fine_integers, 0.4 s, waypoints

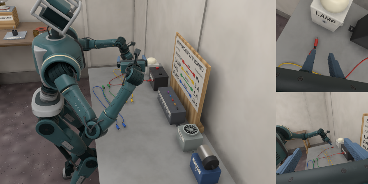R 389 -222 412, 12 99 -7, 99 -11 5, 110. L 506 311 94, 43 9 -90, 23 -97 1, 32. Base. Camera 167 -1312 957, 19 81 -56, 98 -21 3
38922,-22219,41173,-13293,-12384,-12921,11000,50577,31095,9418,-30053,-3530,-6925,3247,0,0,0

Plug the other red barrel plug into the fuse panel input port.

38936,-22215,41159,-13299,-12384,-12918,11000,50700,33293,7127,-29948,-3913,-6906,3247,-2,0,0
